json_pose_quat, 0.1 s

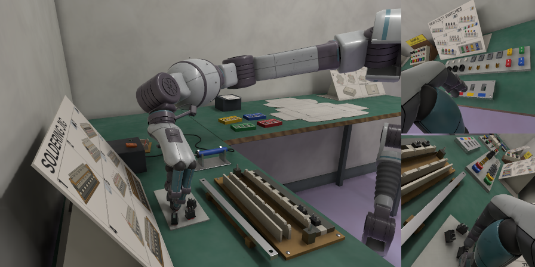R 810 -569 838, 15 -9 -98, 53 85 1, 2, tips 21 43 154, 24 76 155, 9 54 93. L 718 -23 1033, 0 0 -100, -100 0 0, 119, tips 22 14 152, 30 -130 154, 6 -130 154. Camera 1232 -228 1174, -80 -50 -32, -52 85 -3
{"right": {"position": [0.810, -0.569, 0.838], "rotation": [0.087, 0.274, 0.958, -0.021], "gripper": 0.002, "thumb": [0.021, 0.043, 0.154], "index": [0.024, 0.076, 0.155], "middle": [0.009, 0.054, 0.093]}, "left": {"position": [0.718, -0.023, 1.033], "rotation": [0.000, 0.707, -0.707, 0.000], "gripper": 0.119, "thumb": [0.022, 0.014, 0.152], "index": [0.030, -0.130, 0.154], "middle": [0.006, -0.130, 0.154]}}

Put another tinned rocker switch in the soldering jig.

{"right": {"position": [0.810, -0.569, 0.839], "gripper": 0.000, "thumb": [0.022, 0.050, 0.152], "index": [0.025, 0.069, 0.153], "middle": [0.009, 0.054, 0.089]}}
